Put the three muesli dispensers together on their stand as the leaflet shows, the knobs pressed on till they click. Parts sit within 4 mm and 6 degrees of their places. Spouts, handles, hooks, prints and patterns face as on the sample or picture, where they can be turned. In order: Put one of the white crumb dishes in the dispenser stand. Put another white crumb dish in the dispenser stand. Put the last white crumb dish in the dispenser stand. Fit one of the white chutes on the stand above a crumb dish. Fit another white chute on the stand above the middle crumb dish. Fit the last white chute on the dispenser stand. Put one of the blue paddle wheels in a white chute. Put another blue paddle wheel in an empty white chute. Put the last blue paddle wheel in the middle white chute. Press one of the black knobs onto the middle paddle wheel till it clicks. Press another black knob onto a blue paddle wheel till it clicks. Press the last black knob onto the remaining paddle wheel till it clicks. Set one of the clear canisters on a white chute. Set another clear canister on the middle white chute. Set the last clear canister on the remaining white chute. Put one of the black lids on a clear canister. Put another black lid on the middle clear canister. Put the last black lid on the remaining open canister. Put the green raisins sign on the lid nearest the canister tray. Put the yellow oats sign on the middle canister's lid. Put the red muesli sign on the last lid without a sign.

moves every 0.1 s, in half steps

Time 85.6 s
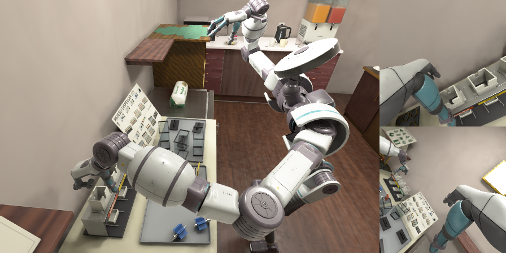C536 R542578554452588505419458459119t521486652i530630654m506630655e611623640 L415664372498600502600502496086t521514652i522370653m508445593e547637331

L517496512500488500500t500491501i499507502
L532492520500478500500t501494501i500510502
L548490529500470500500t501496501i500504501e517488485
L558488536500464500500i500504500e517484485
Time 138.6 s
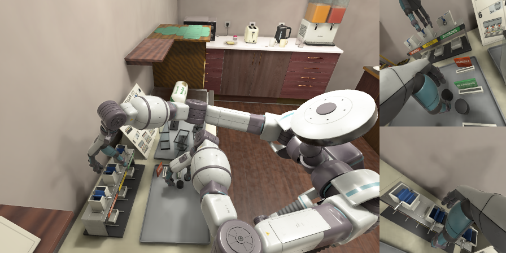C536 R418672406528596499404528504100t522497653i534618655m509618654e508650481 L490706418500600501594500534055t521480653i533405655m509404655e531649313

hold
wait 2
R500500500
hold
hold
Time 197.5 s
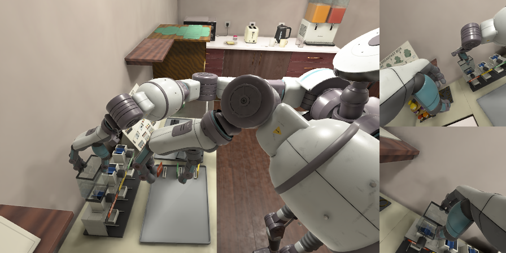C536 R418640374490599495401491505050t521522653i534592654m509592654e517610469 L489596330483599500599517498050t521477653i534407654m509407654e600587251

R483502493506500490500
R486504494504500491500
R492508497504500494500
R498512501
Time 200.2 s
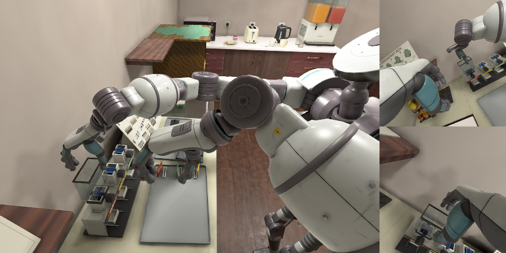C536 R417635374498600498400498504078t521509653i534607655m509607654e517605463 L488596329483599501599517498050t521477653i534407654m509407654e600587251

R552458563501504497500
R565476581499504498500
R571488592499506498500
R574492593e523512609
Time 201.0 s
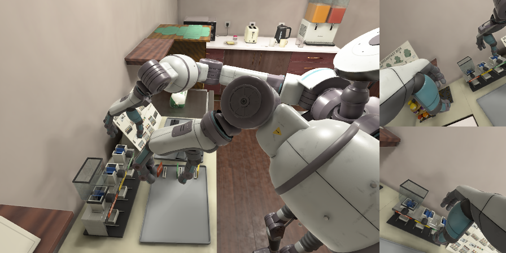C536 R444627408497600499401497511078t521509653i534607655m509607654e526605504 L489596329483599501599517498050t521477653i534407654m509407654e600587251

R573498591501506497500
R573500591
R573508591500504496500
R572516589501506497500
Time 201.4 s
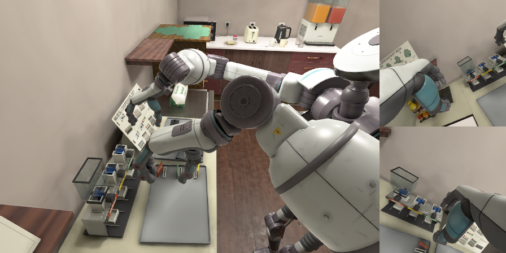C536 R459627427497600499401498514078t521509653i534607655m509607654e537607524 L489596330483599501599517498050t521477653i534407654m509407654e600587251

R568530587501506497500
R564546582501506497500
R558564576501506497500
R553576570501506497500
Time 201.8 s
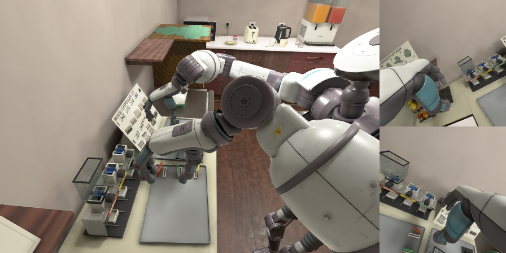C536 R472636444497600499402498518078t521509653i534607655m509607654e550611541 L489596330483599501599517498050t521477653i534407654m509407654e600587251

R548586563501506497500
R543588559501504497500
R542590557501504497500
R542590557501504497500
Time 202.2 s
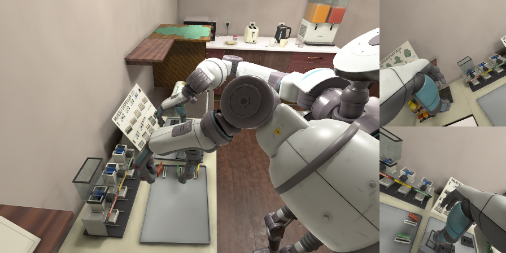C536 R481654456498600500402498522078t521509653i534607655m509607654e563617553 L489596330483599501599517498050t521477653i534407654m509407654e600587251

R542590557501504497500
R538586553501506497500
R528572538500504500500
R516554519
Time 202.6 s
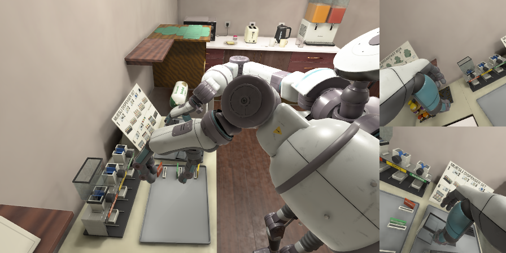C536 R489671467499600500403499525078t521509653i534607655m509607654e575621561 L489596330483599501599517498050t521477653i534407654m509407654e600587251

R505530506
hold
hold
hold
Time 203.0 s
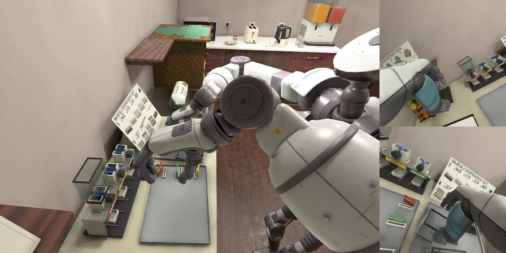C536 R490675468499600500403499525078t521509653i534607655m509607654e576622561 L488596329483599500599517498050t521477653i534407654m509407654e600587251

hold
hold
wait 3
R503518501t500503500i500498500m500498500
R504536503t500507500i500495500m500495500
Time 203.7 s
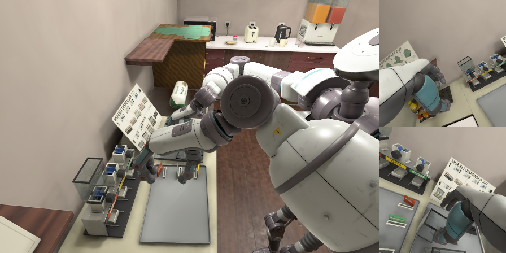C536 R490676468499600500403499525077t521509653i534607655m509607654e576622561 L489596330483599500599517498050t521477653i534407654m509407654e600587251

R504546503499502498500t500510500i500491500m500492500
R501540502t500511500i500490500m500490500e500504500
R500526500500500500500t500511500i500489500m500489500
Rt500501500i500499500m500499500
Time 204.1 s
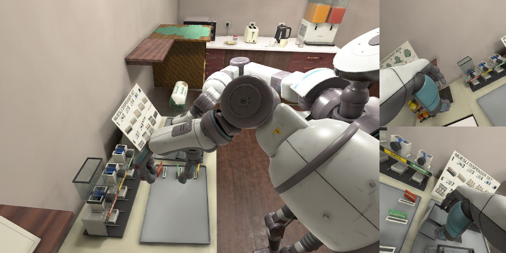C536 R490684468500600500403500525055t521521653i534596655m509596654e576623561 L488596330483599500599517498050t521477653i534407654m509407654e600587251

Rt500506499i499497499m500498499
Rt501515497i499494499m500495498
Rt502522496i499489499m500490498
R500500500t502519497
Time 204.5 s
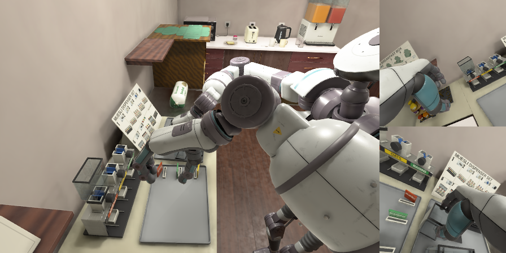C536 R490684468500600500403500525051t521524653i533595655m509595654e577623561 L489596330483599500599517498050t521477653i534407654m509407654e600587251

Rt502521496i499486498m499488498
Rt502522496
R500496500
R500478500
R496454497
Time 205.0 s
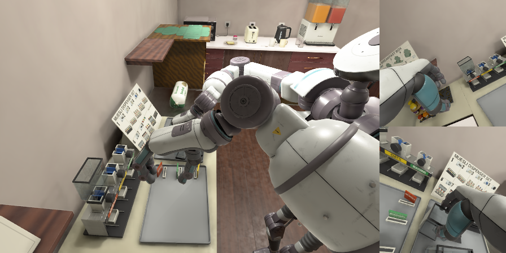C536 R490681468500600500403500525050t521524653i533594655m509594654e577623562 L488596330483599500599517498050t521477653i534407654m509407654e600587251

R487428487
R473412473499496503500
R457408459500494504500
R445414449500494504500e437482460
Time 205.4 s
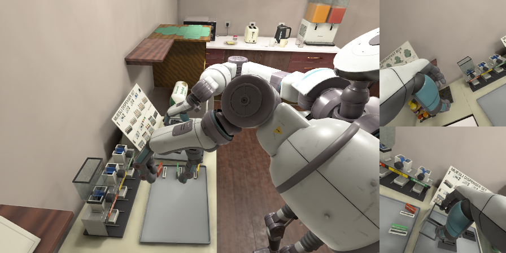C536 R484664462498600499403498523050t521524653i533594655m509594654e571620558 L489596330483599500599517498050t521477653i534407654m509407654e600587251

R440418443498494505500
R437420442498494505500
R436426440498494505500
R434434435498494505500
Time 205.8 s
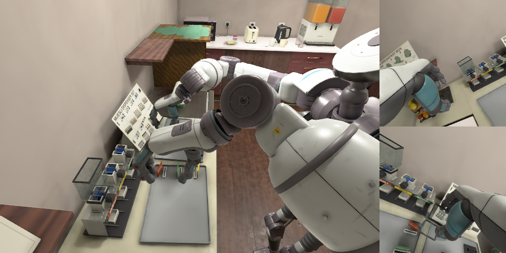C536 R471648449495600498402495518050t521524653i533594655m509594654e557617548 L488596330483599500599517498050t521477653i534407654m509407654e600587251

R429448430498494505500
R423456427499494507500
R421468423499494507500
R420472421497492508500e440488425
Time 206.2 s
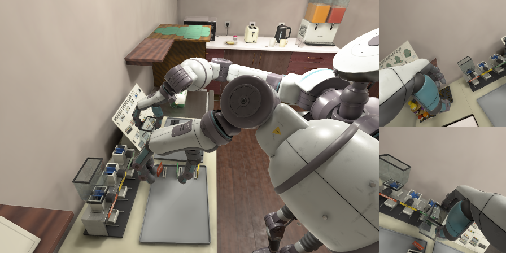C536 R455640434492600497401492514050t521524653i533594655m509594654e543615533 L488596330483599500599517498050t521477653i534407654m509407654e600587251

R420476421496492506500e446486424
R421476423497494508500
R420476421497494508500
R420482421499494507500
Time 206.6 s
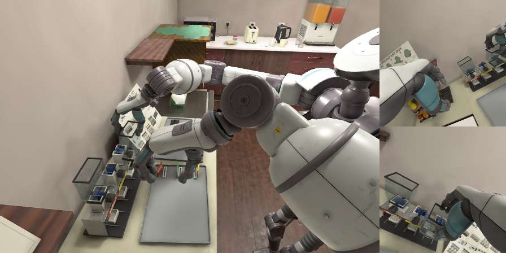C536 R438635417488599495401489509050t521524653i533594655m509594654e532612517 L489596330483599500599517498050t521477653i534407654m509407654e600586251

R418482422499494507500
R423484427497494508500
R447504448
R471522474
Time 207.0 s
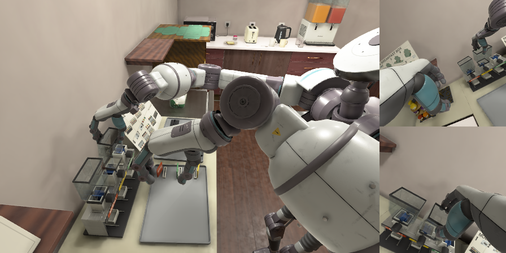C536 R425634404486599494401486506050t521524653i533594655m509594654e525610500 L488596329483599500599517498050t521477653i534407654m509407654e600586251

R490522494t501523495
hold
hold
hold
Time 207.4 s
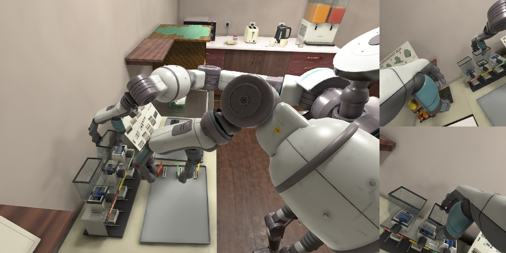C536 R424636404485599493401485506050t521524653i533594655m509594654e524612499 L489596330483599500599517498050t521477653i534407654m509407654e600587251

hold
R499500498
hold
hold
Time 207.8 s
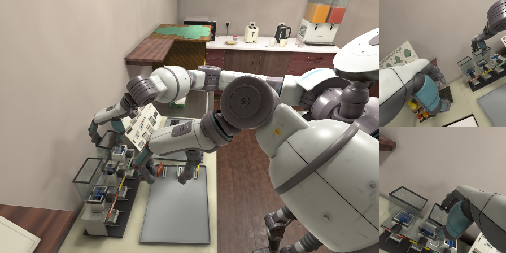C536 R424636403485599493401485506050t521524653i533594655m509594654e524612499 L488596329483599500599517498050t521477653i534407654m509407654e600587251

hold
hold
R499508498501498502500
R496516497
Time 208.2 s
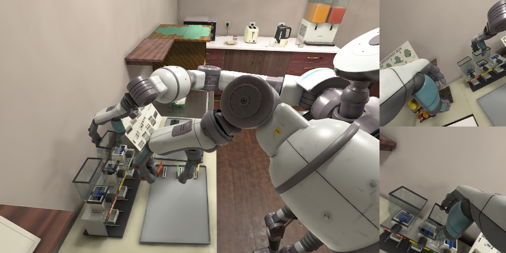C536 R424637403484599493401485505050t521524653i533594655m509594654e524612499 L489596330483599500599517498050t521477653i534407654m509407654e600587251

R492516497501498502500
R488506495
R487504493503500496500
R487504491505500493500
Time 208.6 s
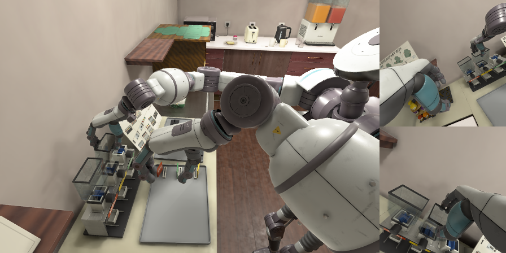C536 R422639402486599494401486505050t521524653i533594655m509594654e524613497 L489596330483599500599517498050t521477653i534407654m509407654e600587251

R482502491506500490500
R481504489507500487500
R481506489507500487500
R483506493506500490500
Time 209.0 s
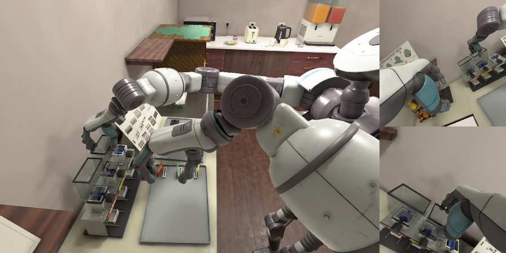C536 R419641400495600499400495504050t521524653i533594655m509594654e521611489 L489596330483599500599517498050t521477653i534407654m509407654e600587251

R487508497504500494500
R496510500503500496500
R499510503
R501504502500498500500
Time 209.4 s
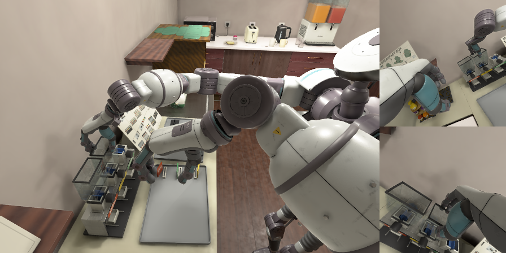C536 R418642400498600501400498504050t521524653i533594655m509594654e520610485 L489596330483599500599517498050t521477653i534407654m509407654e600587251

hold
R500500500500500500500
Rt501517497i499491499m500492498
Rt500506499i500497499m500497499
Rt500499500i500501500m500501500
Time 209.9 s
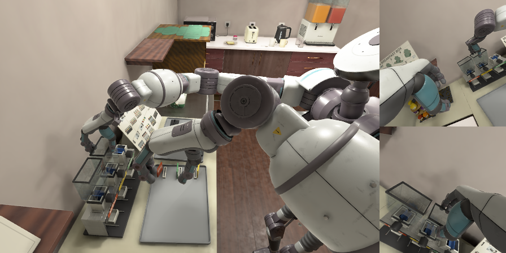C536 R418642400498600501400498504051t521523653i533594654m509595654e520610485 L489596330483599500599517498050t521477653i534407654m509407654e600587251

hold
Rt500499500i500501500m500501500
Ri500501500m500501500
Rt500498500i500503500m500503500
Rt500492500i500506500m500507500
Rt501489500i500509500m500509500
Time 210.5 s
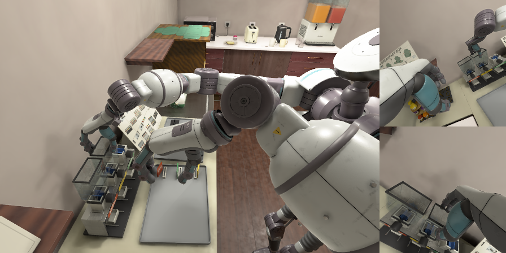C536 R418642400498600501400498504062t521517653i533600655m509600654e520610485 L489596330483599500599517498050t521477653i534407654m509407654e600587251

Rt501489500i500509500m500509500
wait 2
Rt500499500
hold
R500498500
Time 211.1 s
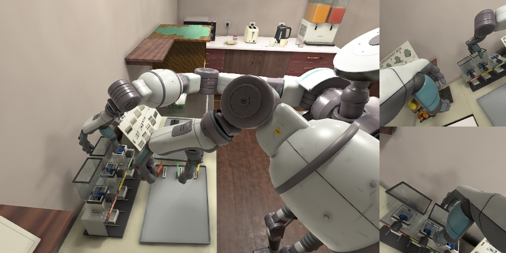C536 R418642400498600501400498504079t521508653i533607655m509607654e520610485 L489596330483599500599517498050t521477653i534407654m509407654e600587251

R500478500
R504456503
R521440516
R544444534
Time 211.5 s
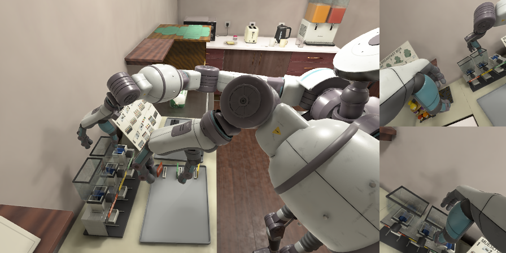C536 R418636401498600501400498504079t521508653i533607655m509607654e521607487 L488596330483599500599517498050t521477653i534407654m509407654e600586251

R567458554499500498500
R583476568499498498500
R591490575
R594492576
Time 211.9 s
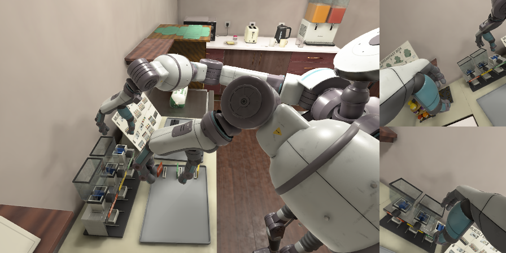C536 R435629414497600501400497503079t521508653i533607655m509608654e527606505 L489596330483599501599517498050t521477653i534407654m509407654e600587251

R593492574
R592494572500498496500
R592496572
R593496574
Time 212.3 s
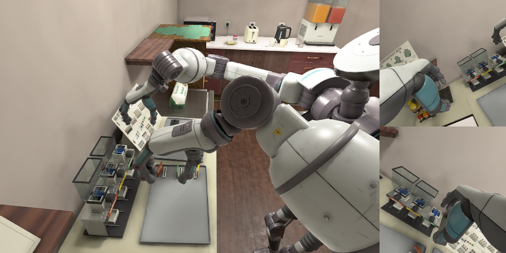C536 R454627429498600500400498502079t521508653i533607655m509608654e537607525 L489596329483599501599517498050t521477653i534407654m509407654e600587251

R592498577
R590502578
R590508578501498497500
R591516575
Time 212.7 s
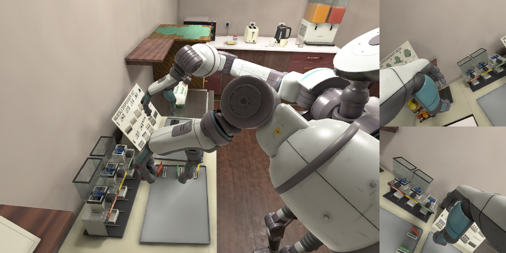C536 R472627445498600500400498502079t521508653i533607655m509608654e552608543 L489596330483599501599517498050t521477653i534407654m509407654e600587251

R590532571
R583546568498498496500
R576562562
R572574558
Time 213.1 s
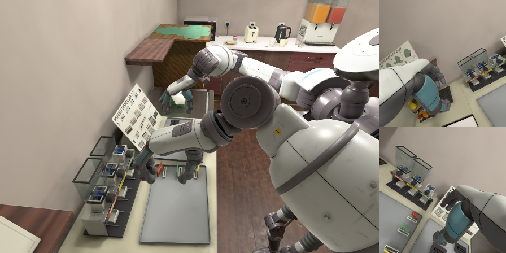C536 R489636459498600500400498501079t521508653i533607655m509608654e570612558 L489596330483599501599517498050t521477653i534407654m509407654e600587251

R566586552
R562588547501498497500
R559590546
R558590545
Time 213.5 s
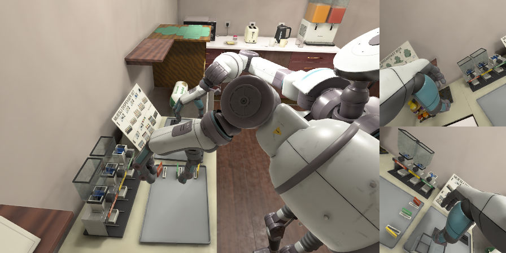C536 R502654469499600500400499500079t521508653i533607655m509608654e589614569 L489596330483599501599517498050t521477653i534407654m509407654e600587251

R558590545
R555586542
R540574531499498498500
R520556517
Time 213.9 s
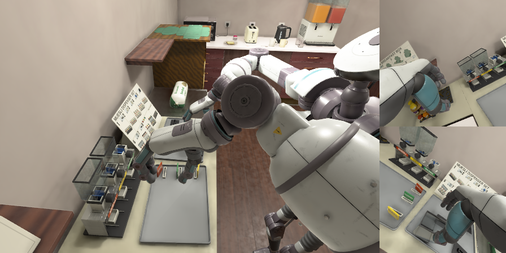C536 R513671478499600500400499499079t521508653i533607655m509608654e606613574 L489596330483599501599517498050t521477653i534407654m509407654e600587251

R505530506
R500512500
hold
hold
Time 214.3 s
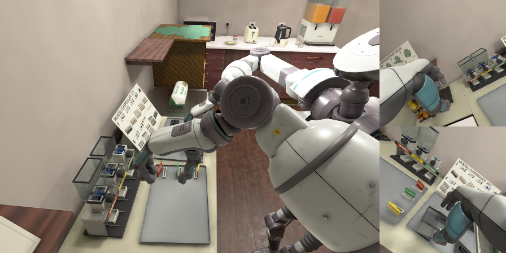C536 R514675478500600500400500499079t521508653i533607655m509608654e607613575 L488596329483599500599517498050t521477653i534407654m509407654e600587251

hold
hold
hold
hold
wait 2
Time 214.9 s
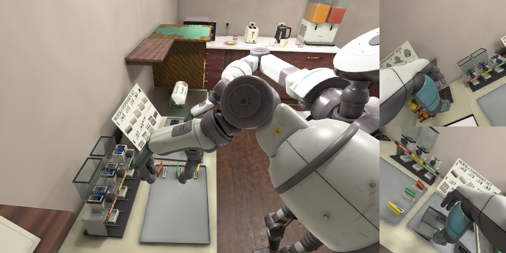C536 R514675478500600500400500499079t521508653i533607655m509608654e607613575 L489596330483599500599517498050t521477653i534407654m509407654e600587251

R498500501
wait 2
L500500500
hold
R500502500t500503500i500498500m500498500
R501518502t500507500i500495500m500495500
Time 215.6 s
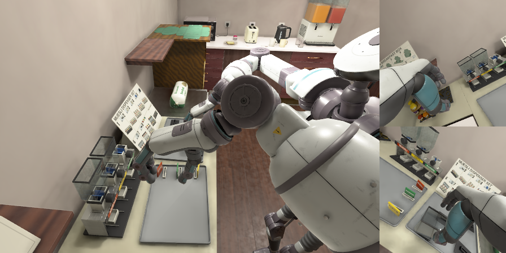C536 R514676479500600500400500499077t521510653i533606655m509607654e607613575 L489596330483599500599517498050t521477653i534407654m509407654e600587251

R500534504499500503500t500510500i500491500m500492500
R499544503t500511500i500489500m500490500
R499540503t500511500i500489500m500489500
R500524500t500501500i500499500m500499500
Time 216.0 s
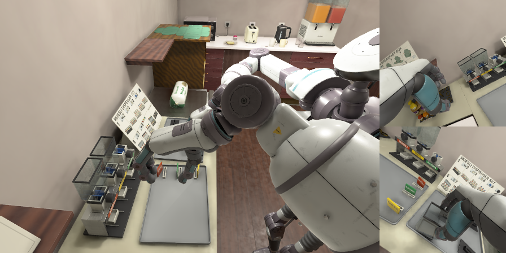C536 R514684479499600499400499499053t522521653i533595655m509595654e607614575 L489596330483599500599517498050t521477653i534407654m509407654e600587251

R500510500t500507499i500497499m500497499
Rt501515498i499494499m500495498
Rt502523496i499488498m500489497
Rm500490498
Rt502521496i499487498m500488498
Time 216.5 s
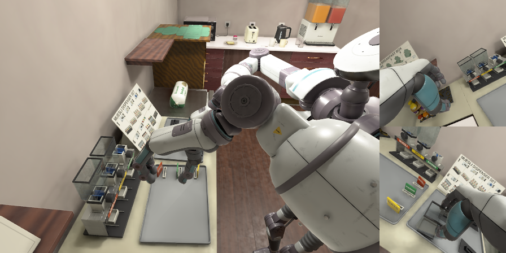C536 R513684479499600499400499499050t522524653i533594654m509594654e607614575 L489596330483599500599517498050t521477653i534407654m509407654e600587251

hold
hold
R500478500t501522496
R496454497
R474434488
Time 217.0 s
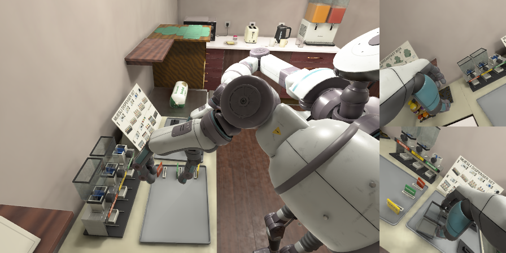C536 R513680479499600499400499499050t521523653i533594654m509594654e607613575 L488596330483599500599517498050t521477653i534407654m509407654e600587251

R450430476499502503500
R426436463
R412446455497502504500e408512468
R406450451497502504500
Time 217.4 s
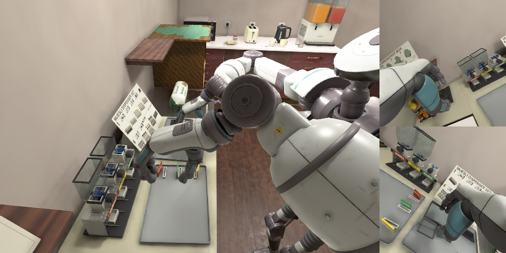C536 R500667472498600498400498500050t521523653i533594654m509594654e593616570 L489596330483599500599517498050t521477653i534407654m509407654e600587251

R405444449498502505500
R410446449498502505500
R412448450497502508500
R410448451497502508500
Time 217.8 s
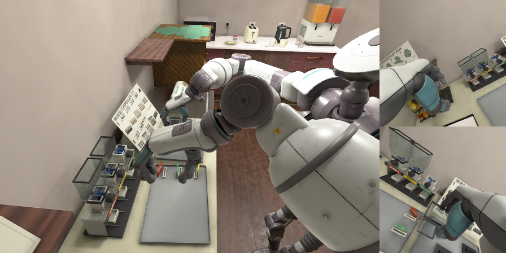C536 R481656462494600497400494501050t521523653i533594654m509594654e574618560 L489596330483599500599517498050t521477653i534407654m509407654e600587251

R410448449496502506500e419494445
R408448450498502505500e422490443
R410448449499502507500e426490441
R409448452497502508500e431490438
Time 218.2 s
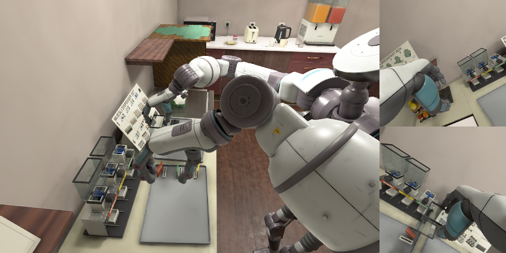C536 R462645451491599495400491503050t521523653i533594654m509594654e557616548 L488596330483599500599517498050t521477653i534407654m509407654e600587251

R408452455496502506500e435490437
R402452457496502506500e438488435
R402460460498502505500
R398468466498502505500
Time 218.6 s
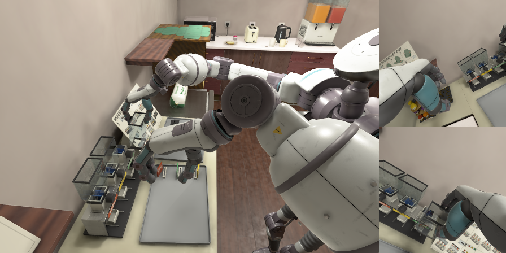C536 R442636442488599493401489504050t521523653i533594654m509594654e544614534 L489596330483599500599517498050t521477653i534407654m509407654e600587251

R401474472498502505500
R427500483498500505500
R461520493
R487522502
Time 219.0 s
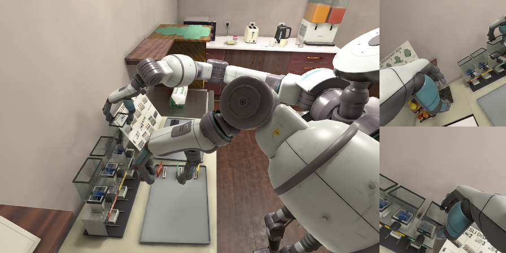C536 R426635437487599492401487504050t521523653i533594654m509594654e536613524 L488596329483599500599517498050t521477653i534407654m509407654e600587251

R498508505
hold
hold
hold
